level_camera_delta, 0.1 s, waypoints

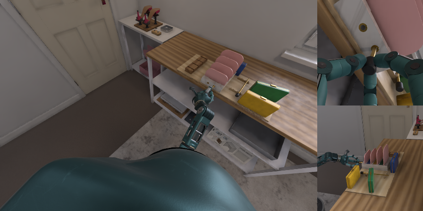R 325 560 496, 64 14 76, 70 -51 -50, 13, tips 0 -15 151, 12 7 151, -14 8 150. Base. Camera 1355, 0 83 56, 100 0 0

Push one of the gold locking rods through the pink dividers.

R520500520501500499507t499525484i468484474m532480473 B500500500
